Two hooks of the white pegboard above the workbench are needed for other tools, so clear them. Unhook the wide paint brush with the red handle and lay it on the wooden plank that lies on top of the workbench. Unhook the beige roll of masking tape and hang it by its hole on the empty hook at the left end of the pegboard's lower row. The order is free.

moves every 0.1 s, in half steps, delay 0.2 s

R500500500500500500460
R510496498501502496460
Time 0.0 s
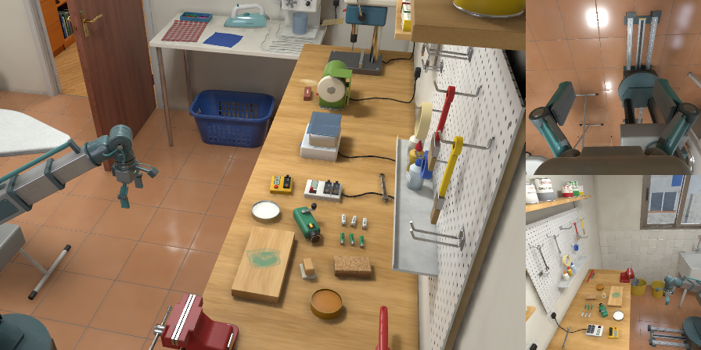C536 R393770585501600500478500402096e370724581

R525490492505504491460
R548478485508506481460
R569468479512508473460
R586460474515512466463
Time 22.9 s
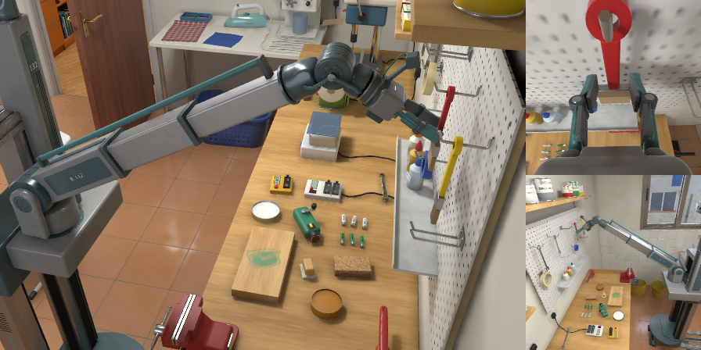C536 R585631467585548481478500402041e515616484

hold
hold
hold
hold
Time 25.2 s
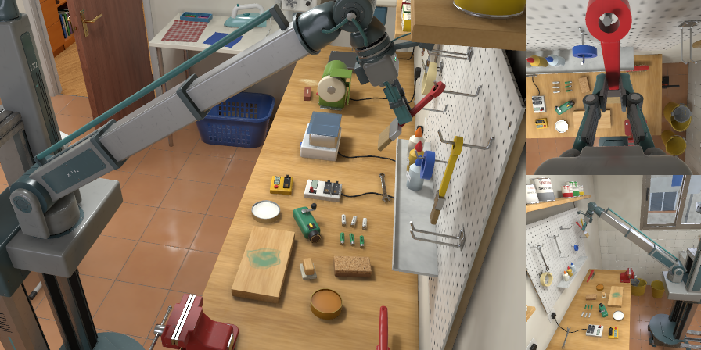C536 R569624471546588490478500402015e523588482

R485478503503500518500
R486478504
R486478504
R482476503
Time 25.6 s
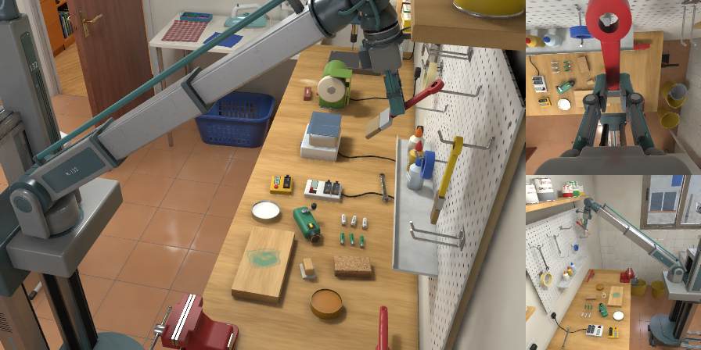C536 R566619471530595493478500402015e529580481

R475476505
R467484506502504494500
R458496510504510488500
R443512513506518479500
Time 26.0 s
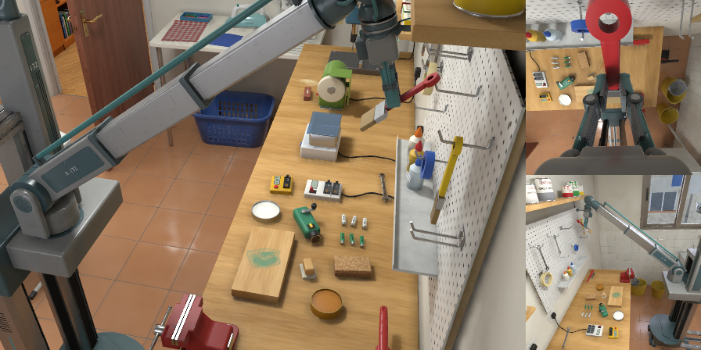C536 R563616472529596494478500402015e527576481

R428524519510524472500
R420540525512528469500
R419556532518530468500
R430578538523530472500
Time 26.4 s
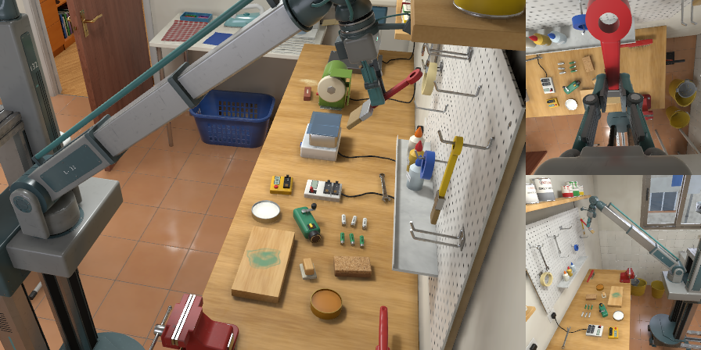C536 R557616474535593494472504404015e515579483

R441598544529530474500
R450612549532528477500
R454618550532526480500
R457620553532524480500
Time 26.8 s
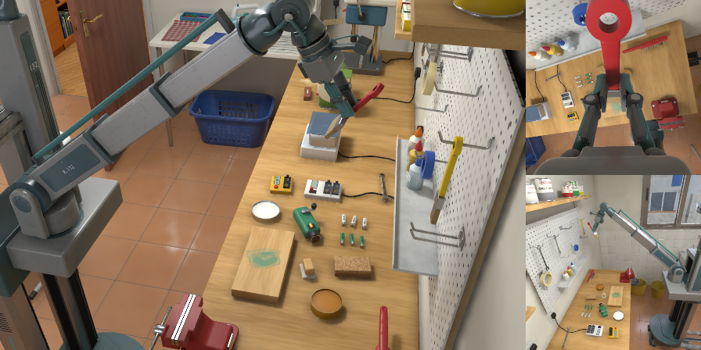C536 R543628480551586496457522412015e495595488

R458622551534524481500
R460622552532524483500
R458622551533526485500
R460622552533526488500
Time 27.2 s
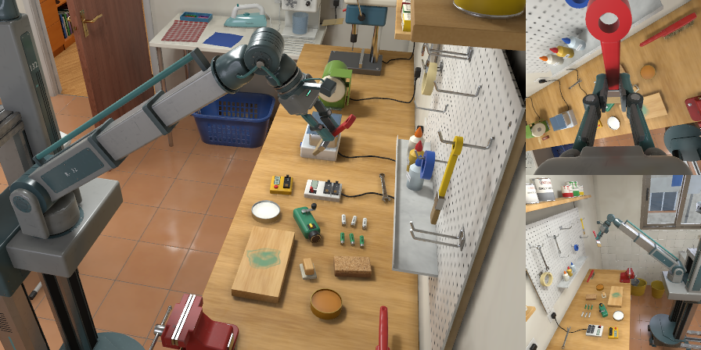C536 R536647489562579503449543425015e482617493

R460622552533528491500
R460622552534528497500
R461624551533528501500
R461624551535528505500
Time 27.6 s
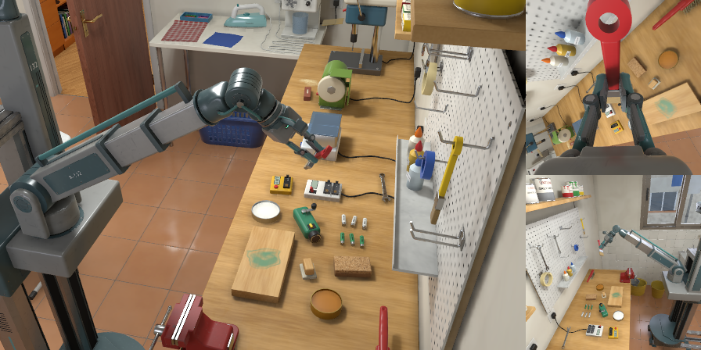C536 R530667497568573507443559443015e470639499

R464624551535528511500
R464624551537526515500
R465622549536526519500
R466618547535526521500
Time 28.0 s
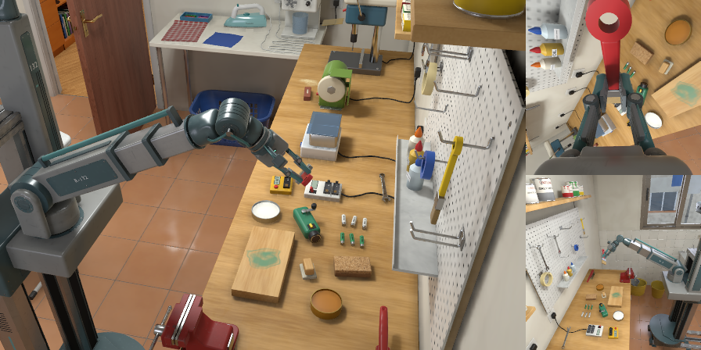C536 R524688506569572510435567465015e463658505

R468614546534524525500
R471610546533524527500
R471606541533522529500
R471604541532522531500
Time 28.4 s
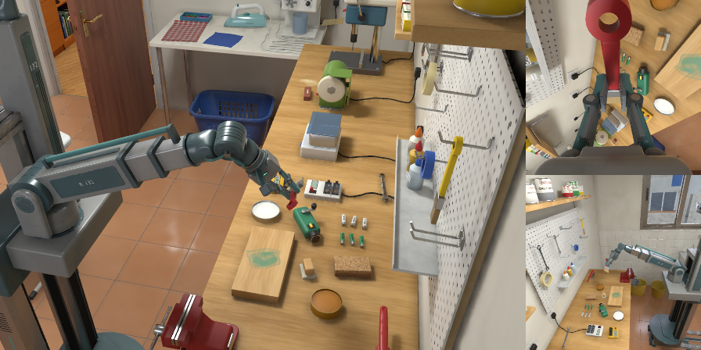C536 R518708514563576515424565489015e460673510

R473602540533520532500
R474602541533520532500
R474604541532520531500
R474608541530522532500
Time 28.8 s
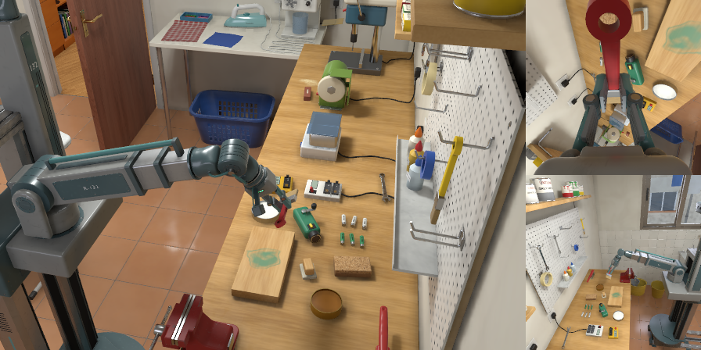C536 R514725521552582523415551510015e460685512

R473614540527522533500
R474620535525520533500
R476622532522518531500
R477620528516516528500
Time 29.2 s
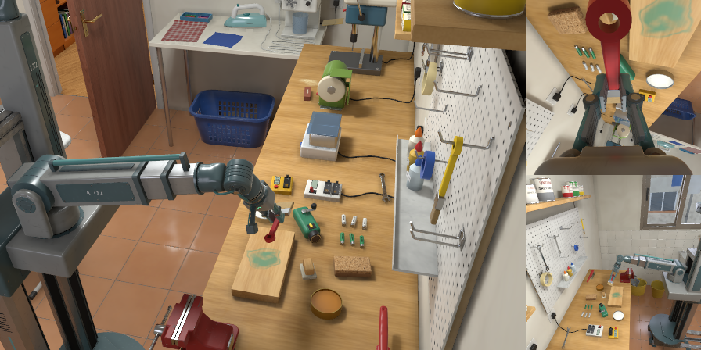C536 R510743527540586532410532529015e462698514

R480618525513516526500
R481616520508514525500
R483612517507512523500
R486596514504508521500
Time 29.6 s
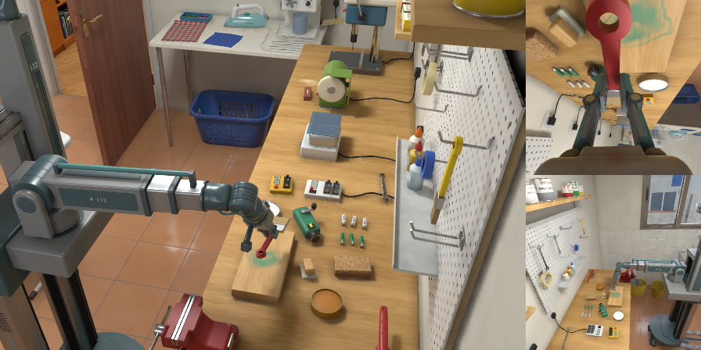C536 R506763532530588538409513540015e464714515

R488574511500506516500
R492544506
R496522502499502504500
hold
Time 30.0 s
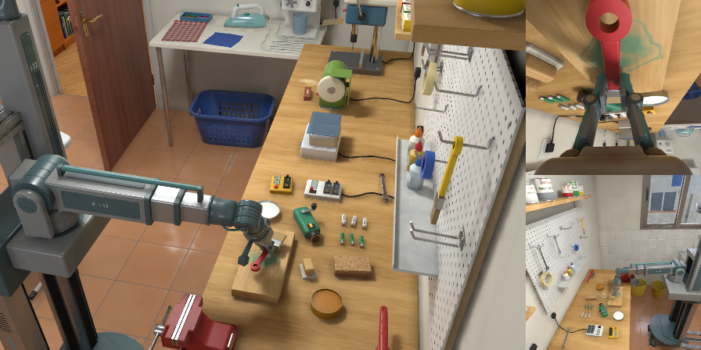C536 R504778535522589539411502545015e467727516

hold
hold
hold
R500502500
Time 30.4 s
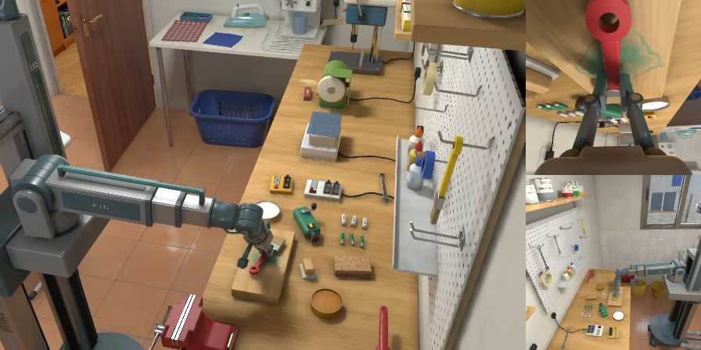C536 R503782535520590539411500546015e467729517

R500506500
R500510500
R500512500
R500512500
R500512500
R500510500
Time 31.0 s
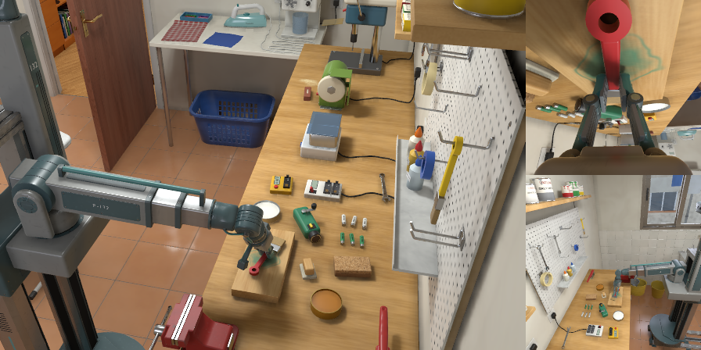C536 R503784535520590539411500546015e467730517

hold
R500500500
hold
hold
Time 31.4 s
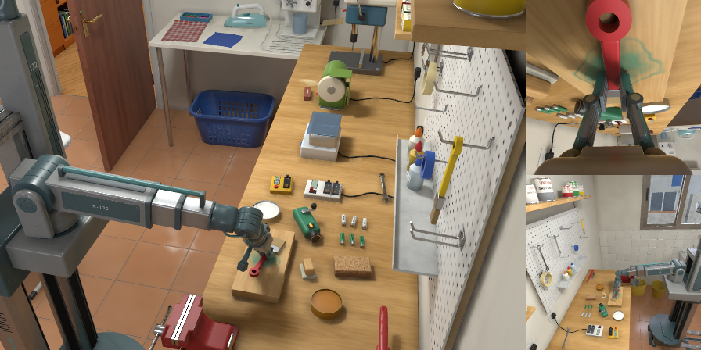C536 R503785535520590539411500546015e467731517

hold
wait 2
R500500500500500500515
hold
hold
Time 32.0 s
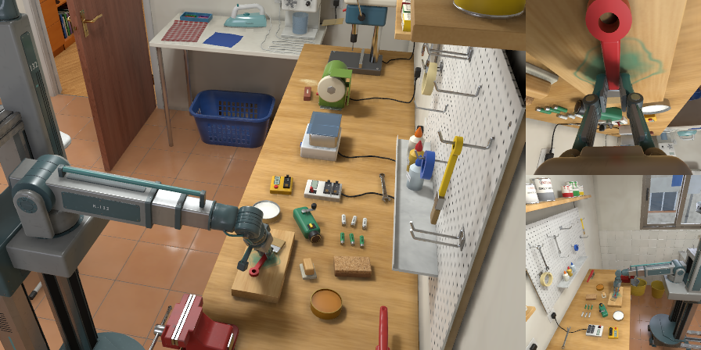C536 R503785535520590539411500546015e467731517

hold
hold
hold
hold
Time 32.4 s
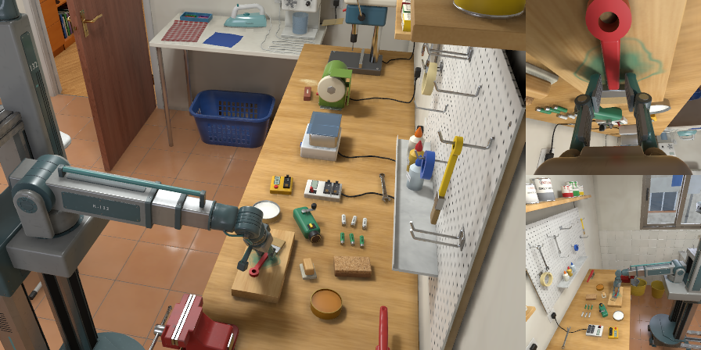C536 R503785535520590539411500546030e467731517

hold
R498478499500500500540
R498454496501500498540
R498420496509500495540
R498398499520500491540
R500386503531500484540
R501382506538500482531
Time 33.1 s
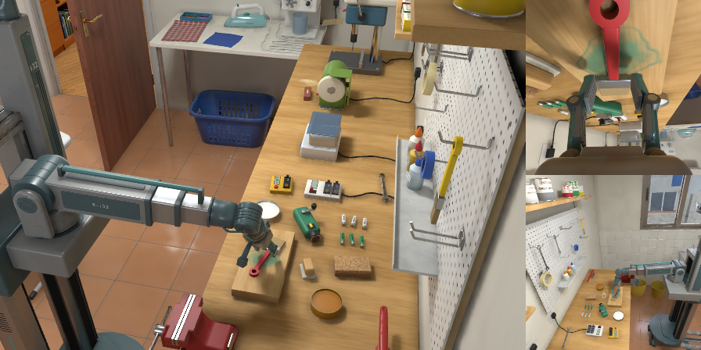C536 R503781535520590539411500546046e467726516

R502386507541500479500
R502390507541500479500
R503410505535500482500
R502430504529500487500
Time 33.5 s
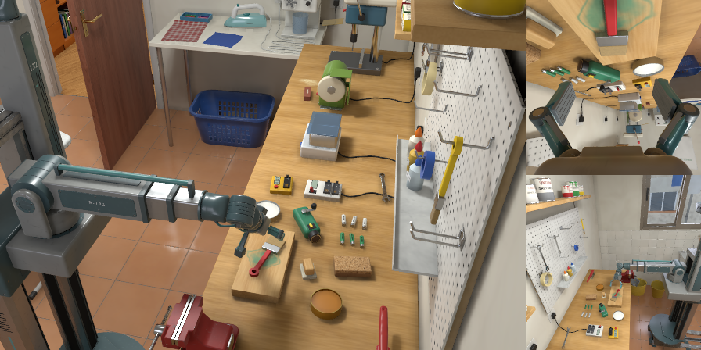C536 R503760536529578555411500546096e462716510

R502458501
R502480501
hold
hold
